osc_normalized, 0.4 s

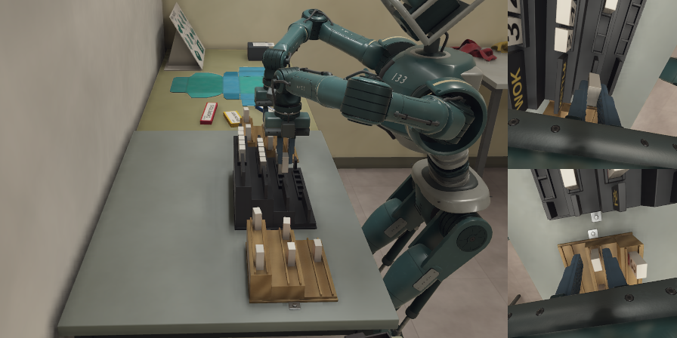R 421 -168 133, 1 1 -100, 100 6 1, 30. L 411 121 160, 0 0 -100, -100 1 0, 15. Base. Camera 559 1371 758, -5 -89 -45, -100 5 2

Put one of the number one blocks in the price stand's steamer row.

[0.013, -0.190, -0.071, -0.011, -0.002, 0.009, 0.45, -0.020, -0.256, -0.098, 0.007, 0.002, 0.015, 1.00, 0.000, 0.000, 0.000]
